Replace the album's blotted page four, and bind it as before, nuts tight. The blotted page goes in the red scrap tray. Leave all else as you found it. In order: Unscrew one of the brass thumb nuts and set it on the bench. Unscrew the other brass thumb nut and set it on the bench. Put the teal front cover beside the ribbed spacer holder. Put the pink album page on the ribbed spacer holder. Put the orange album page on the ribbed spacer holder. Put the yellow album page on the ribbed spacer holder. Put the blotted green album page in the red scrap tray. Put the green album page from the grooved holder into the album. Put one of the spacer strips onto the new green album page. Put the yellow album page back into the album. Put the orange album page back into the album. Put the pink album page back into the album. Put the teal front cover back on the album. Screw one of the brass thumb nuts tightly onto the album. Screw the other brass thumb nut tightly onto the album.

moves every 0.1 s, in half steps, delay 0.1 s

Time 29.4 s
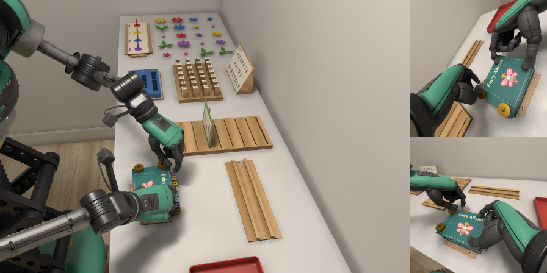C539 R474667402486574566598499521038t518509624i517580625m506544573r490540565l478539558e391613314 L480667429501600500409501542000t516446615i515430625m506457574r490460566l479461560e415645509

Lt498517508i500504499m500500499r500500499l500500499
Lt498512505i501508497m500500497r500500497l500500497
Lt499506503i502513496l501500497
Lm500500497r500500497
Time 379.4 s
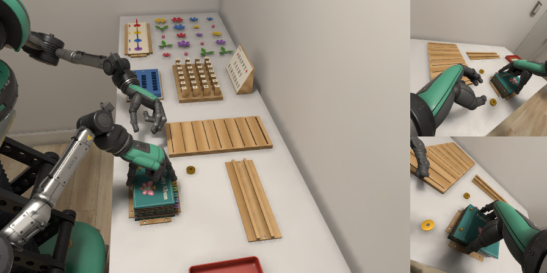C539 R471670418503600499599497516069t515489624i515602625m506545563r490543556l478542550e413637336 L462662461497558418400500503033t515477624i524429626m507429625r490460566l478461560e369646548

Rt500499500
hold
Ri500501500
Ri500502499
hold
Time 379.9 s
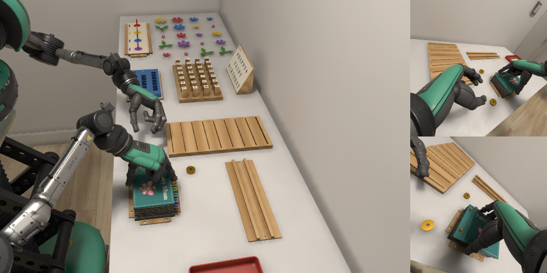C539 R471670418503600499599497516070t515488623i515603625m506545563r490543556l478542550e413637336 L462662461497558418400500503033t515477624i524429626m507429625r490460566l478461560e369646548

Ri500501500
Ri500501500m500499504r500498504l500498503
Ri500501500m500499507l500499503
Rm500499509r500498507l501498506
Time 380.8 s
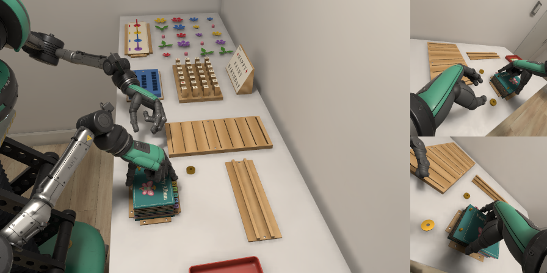C539 R471670418503600499599497516070t515488623i515604624m506543573r490541565l479539558e413637336 L462662461497558418400500503033t515477624i524429626m507429625r490460566l478461560e369646548

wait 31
Lt500503501i499496501m500502499
Lt500512502i498486502m499515490
Lt500524501i496474500m499527471
Lt500529499i495472498m499523459
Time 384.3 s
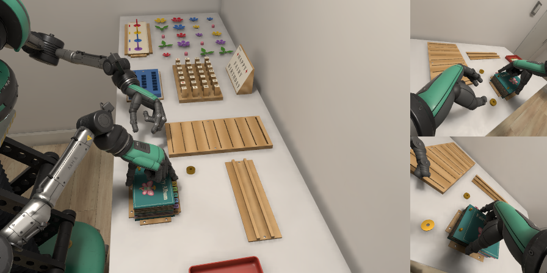C539 R471670418503600499599497516070t515488623i515604624m506543574r490541565l479539559e413637336 L462662461497558418400500503040t514484626i522420628m506438619r490460566l478461560e369646548

Lt501524497i494479496m501512462
Li495490497m501501479
Lm501501491
Rr500500501 Lm500500497
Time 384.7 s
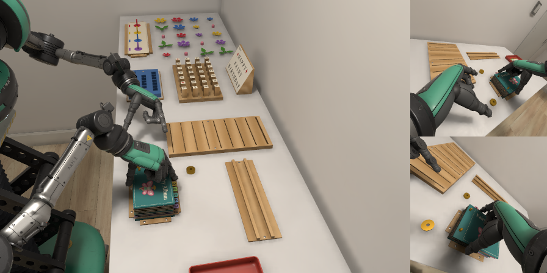C539 R471670418503600499599497516070t515488623i515604624m506543574r490541565l479539559e413637336 L462662461497558418400500503070t515511624i516395624m506456578r490460566l478461560e369646548

hold
Lm500500499
R500498500 Lt500492502i500509502
R500490500 Lt500486502i500515502
R500480500 Lt500485501i500514501
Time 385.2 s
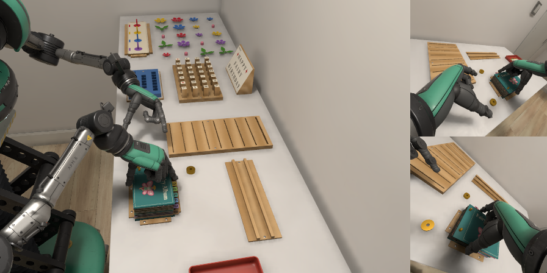C539 R471670418503600499599497516070t515488623i515604624m506543574r490541566l479539559e413637336 L462662461497558418400500503066t515509624i515400625m506456575r490460566l478461560e369646548

R500470500 Lt500493501i500506501m500500499
R500468494506500502500t500508501i500496501 Lt500503499i500499499m500500499
R502476475525498507500t500513501i500491501 Lt499499500i500501500m499500500
R506486458545496510500t500515501i500488501e434448422 L498498495506500500500t499493499i500506499m500500501
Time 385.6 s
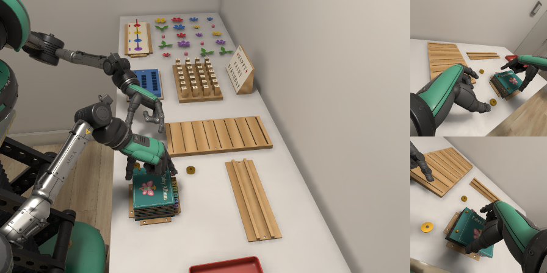C539 R471663416501600506599498517060t515495624i515597626m506543574r490541566l479539559e411634332 L462663461497558418400500503053t515500625i515409625m506457574r490460566l478461560e369646548

R507488450554496511500t500512500i500493499l500500501 L493496478526500499500t500489500i500511500
R505488449555496513500t500505500 L490494462543500498500t500490500i500512500
R505490451555496513500t500505500i500494499 L493494461549500498500t500489500i500512500
R508494454554496511500t500509500i500496500r500500499l500501499 L493494461549500498500t500490500i500505500
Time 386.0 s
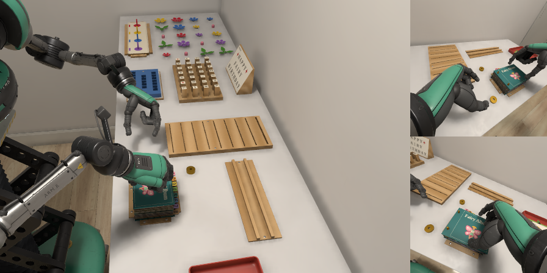C539 R472661407491589544598500520045t515506624i515589625m506543574r490541566l478539560e396618317 L461663456498577436400500503033t515488625i515422625m506456575r490460566l478461560e377648544

R508502458548496508500t500501500i500499500r500499500l501500500 L493494461550500497500t500496500i500502500
R508508467536500506500t500502500i500497500 L491494461552500497500t501491499i501512498m500500498r500500499l501499499
R505508480520502505500t501514499i501482499m500500498r500500498l501500499 L489496460551500499500t500500499i500502500m500500499r501500500l501500500
Rt500499500i500498500m500501500r500501500l500501500 L489500460551500499500t500493499i500506499
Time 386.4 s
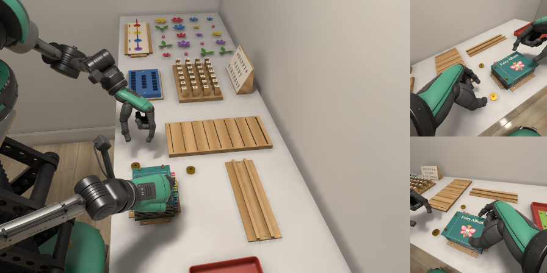C539 R473661402487575565598499521039t515510624i515585625m506543574r490540566l479539560e391611313 L459662449499593464400500503021t515480624i516430625m506457574r490459565l479461559e390651536

Rt500497500m500500501 L491512461551502499500t499501500i499496501m500500501r500500501
Rr500500501l500500501 L492524463545502499500
L493544476528500499500t500502501
L496552492511500500500
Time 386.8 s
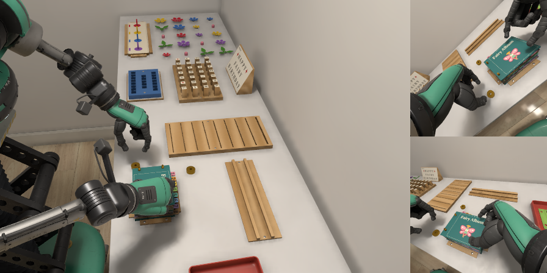C539 R473661401486574566598500521039t515510624i515584625m506543575r490541566l479539560e390610313 L458668442500600499400500503022t515479624i515427625m506457574r490460566l479461560e406650519

L498532499i500499500
hold
L500500500
hold
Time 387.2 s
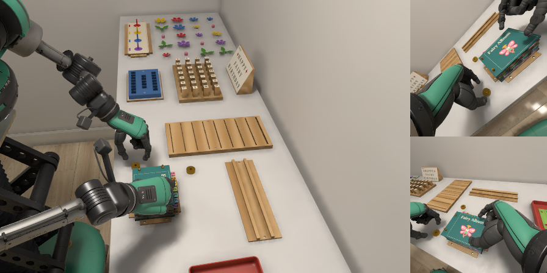C539 R473661402486574566598500521039t515510624i515584625m506543575r490540566l479539560e390610313 L457672442500600500400500503023t515480625i515427625m506457574r490460566l479461560e405651519

R500504500 L498506499
R501522503500498500500 L496524501
R501534503 L495538502
R499530502500498500500 L497534501
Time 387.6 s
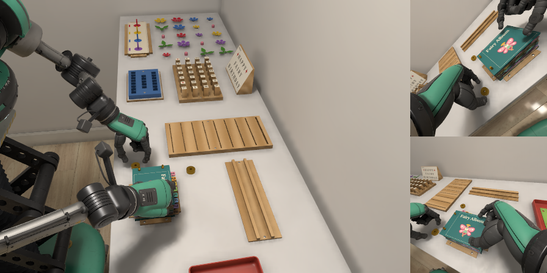C539 R473665402485574565598500522039t515510624i515584625m506543575r490540566l479539560e391613314 L457677442500600500400500503023t515480625i515427625m506457574r490460566l479461560e403652520

R499518502 L500522500
hold
L498506499
R500508500t498500500 L500506500t500495500i500504500
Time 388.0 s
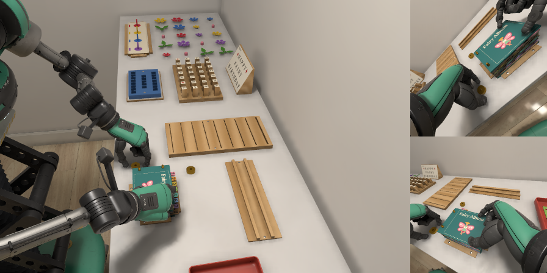C539 R473667402485574566597499522039t517510624i516584625m506543575r490540566l479539560e391615314 L457679442501600500400501503023t515479625i515427625m506457574r490460566l479461560e402653520

Ri499500500 Lt500489500i500510500
Rt497500500 Lt500496500i500503500
Lt501490498i501509498m500500498r500500498l500499499
Rt496500500i498501500 Lt501485496i502514496m500500497r500500497l500500497
Lt502483495i502515496m500500497
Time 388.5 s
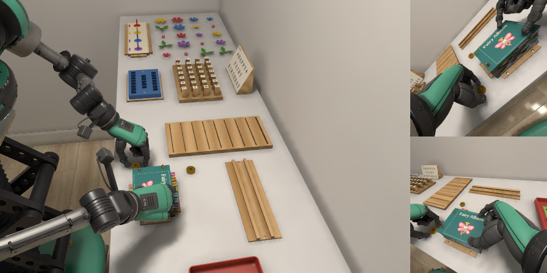C539 R473667402485574566597499522039t517509624i516584625m506543575r490540566l479539560e391615314 L457679442500600500400500503015t515474625i515432625m506457574r490459566l479461559e402653520

Rt496500500 Lm500500497r500500497l501500497
Lt501487497m500500497r500500497l501499497
Rt495500500 Lm500500497
Lm500500497r500500497l500500498
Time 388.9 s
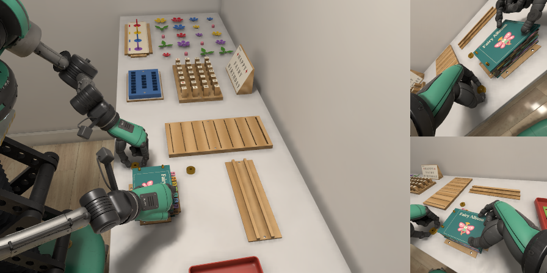C539 R473666402485574566597499523039t516509625i515584626m506543575r490540566l479539560e391615314 L457679442500600500400500503008t515470624i516436624m507456569r490460561l479461555e402653520

Rt495500499 Lm500500497l500500498
hold
Lm500500497r500499497l500499498
Rt495500500
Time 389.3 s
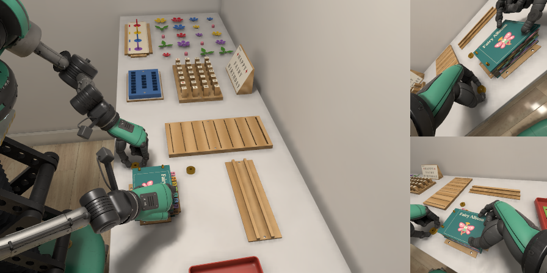C539 R473666402485574566597499522039t516509624i515584626m506543575r490540566l479539560e391615314 L457679442500600500400500503008t515470624i515436624m507456566r490460559l479460553e402653520

hold
L502502501m500499498r500499499l500499499
Ri498501499 L502492501
L502478501
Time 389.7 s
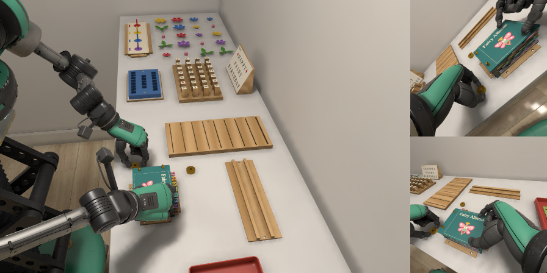C539 R473666402485574566597499522039t516509624i515584626m506543575r490540566l479539560e391615314 L457679442500600500400500503009t515469624i515436624m507456563r490458557l478459551e402653520

Rt494500499 L500460500r499499499l500499500e518488498
Rt494500500i499502500 L501444498e525482494
L505428493500502500500
L509426482500510500500
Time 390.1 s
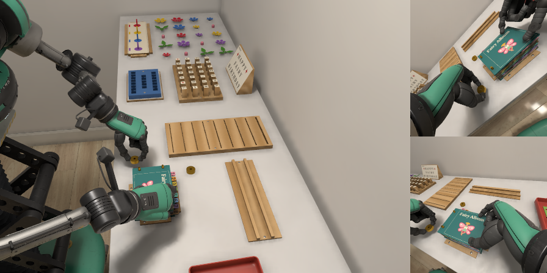C539 R473666402485574566597500522040t515509624i514584625m506543575r490540566l479539560e391615314 L457669442500600500400500503009t515469624i515436624m507455563r490457556l478458551e407649519

L517450459500520500500
L522476444500526500500
Rt494500499 L523492442500528500500
L519498452500524500500
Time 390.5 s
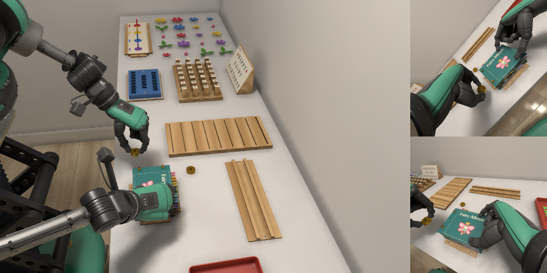C539 R473666402485574566597500522040t516509625i514585625m506543575r490540566l479539560e391615314 L460660435500600500401500515008t515469624i515436624m507455563r490457556l478458551e412647513

L511500474500514500500
Ri500501501
L502500501
hold
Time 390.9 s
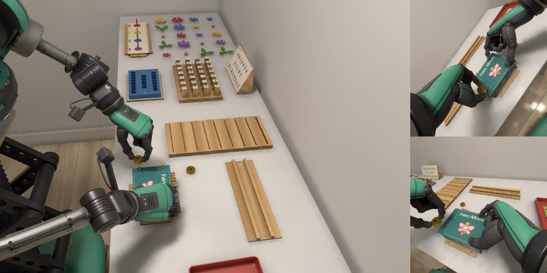C539 R473666402485574566597499522040t515509624i515585625m506543575r490540566l479539560e391615314 L462660428500600500404500527008t515469624i515436624m507455563r490457556l478458551e415646509

hold
Rt497503500i500500499
Rt499509500i500494500m500500498r500500498l500500498
Rt500514499i501488499m500500497r500500497 L503502499
Rt499512499m500500497l501500497
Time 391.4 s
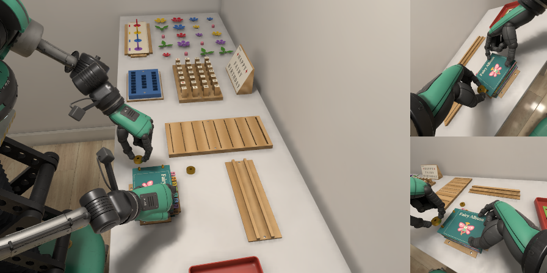C539 R473667402485574566597499522037t516511624i516584626m506543574r490540565l479539559e391615314 L462660428500600500404500527008t515469624i515436624m507455563r490457556l478458551e414646509

Rt499504500i500493500m500500497r500500497
Rt498497501i499500500m500500497r500500497l501501497
Rt498494501i499504500m500500497r500500497
Rt498493501i499505500m500500497r500501498l500501498 L501506498
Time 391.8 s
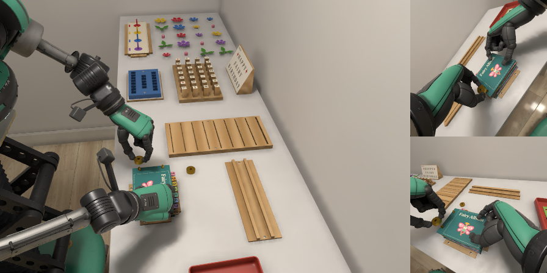C539 R474667402486574566597499522025t517519624i516576625m506543570r490540561l479540556e391615314 L463660428500600500404500527008t515469624i515436624m507455563r490457556l478458551e414646509

Ri499505500m500501499 L501516496
Rt498494500i499505500m500500501r500500501l500500501 L501520496
Rt497495500i499505500m500500502r499500502l500499502 L501516496
Rm500500503r499500503 L501510498
